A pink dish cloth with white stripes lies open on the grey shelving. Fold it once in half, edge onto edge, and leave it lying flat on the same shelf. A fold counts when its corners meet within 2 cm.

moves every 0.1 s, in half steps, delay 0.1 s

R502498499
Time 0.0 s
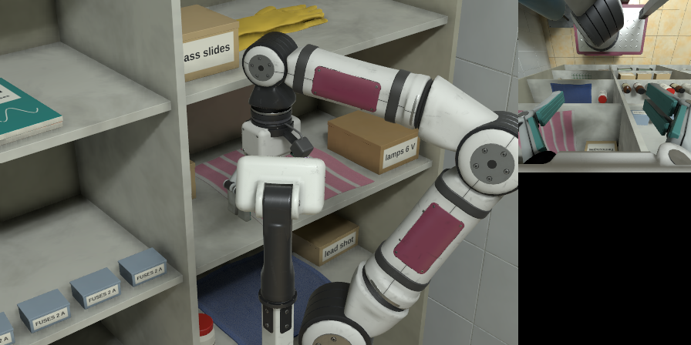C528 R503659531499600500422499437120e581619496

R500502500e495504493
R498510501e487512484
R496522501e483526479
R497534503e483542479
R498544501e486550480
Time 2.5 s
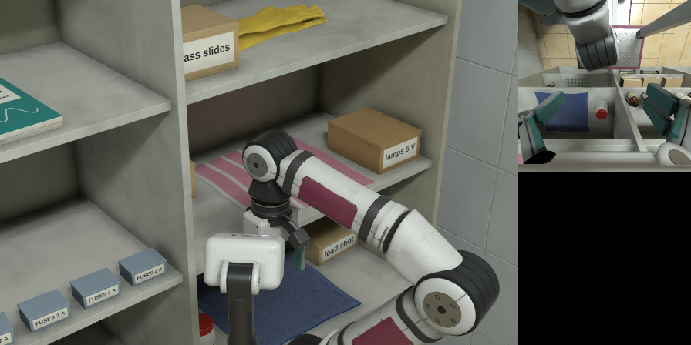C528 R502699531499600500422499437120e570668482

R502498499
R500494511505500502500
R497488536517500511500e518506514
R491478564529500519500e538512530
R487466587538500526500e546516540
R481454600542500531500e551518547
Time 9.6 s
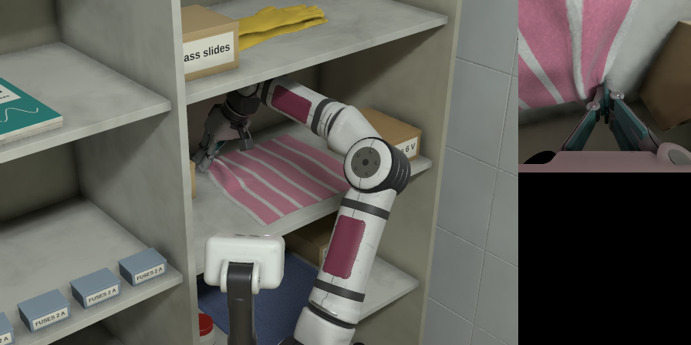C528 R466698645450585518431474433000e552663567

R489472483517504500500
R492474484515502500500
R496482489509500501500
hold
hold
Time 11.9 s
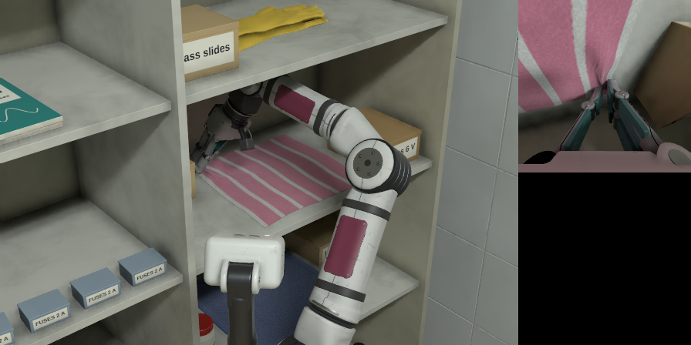C528 R465698644445583511435466432006e554666572

R506502504
R506504504
hold
hold
hold
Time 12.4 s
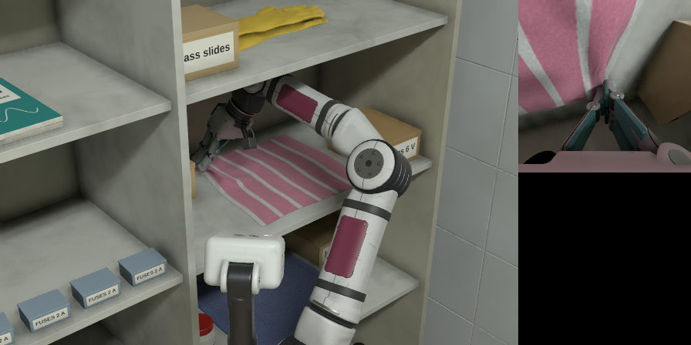C528 R465698645445583510435465433000e554667572

R499500496504500494511
R494496491508500488522
R491494488512498482500
R489492487514498482521
R494490491514500486500
R500484494512502491509
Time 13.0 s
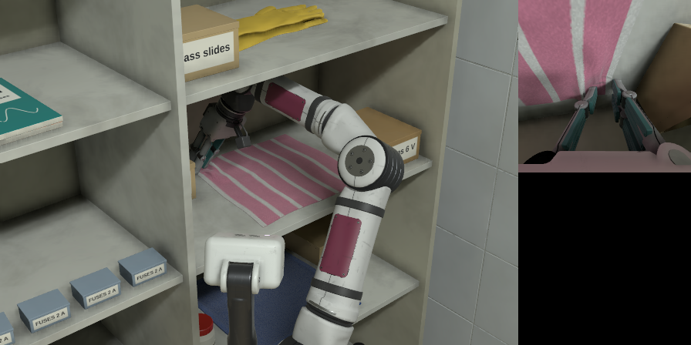C528 R463698643455588517432480429030e548661567

R500480496511502496500
R498480494511500496500
hold
hold
R502496499
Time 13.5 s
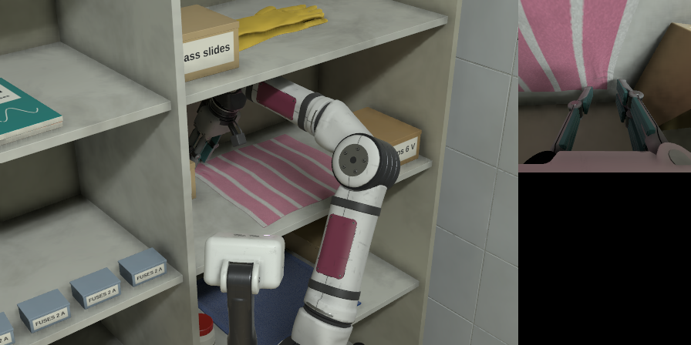C528 R463695642459588525431488428039e546659564

hold
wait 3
R499498498496504495500
R500502500490508491500
R497510499490506491500
R500516500493506492500
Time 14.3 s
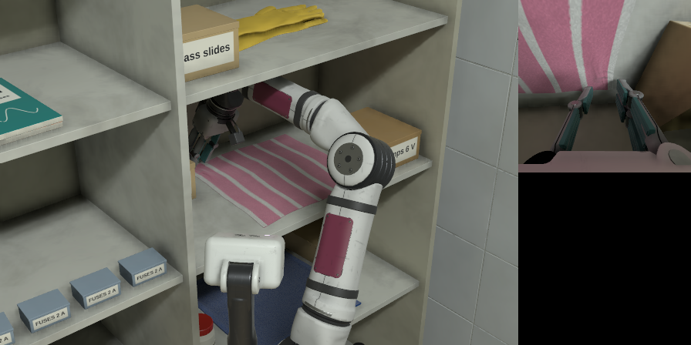C528 R463695643464591522428488432039e543659566

R499516498
R499510498499500498496
R502502499
R504502500497500503494
R505502502
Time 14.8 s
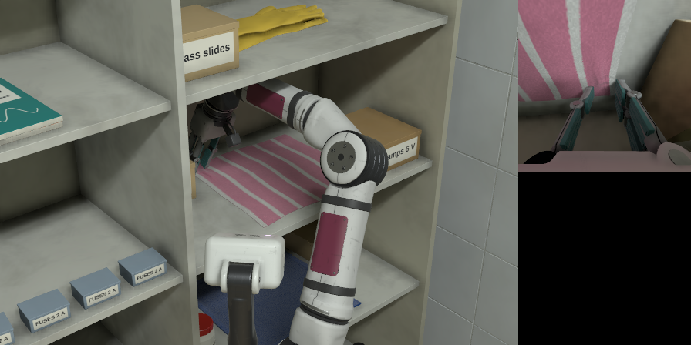C528 R463698643467592521427489433032e542659567

R505502502495500504494
R505502502495500504500
R505502502496500506495
R508502503494500507500
R509502505494500507494
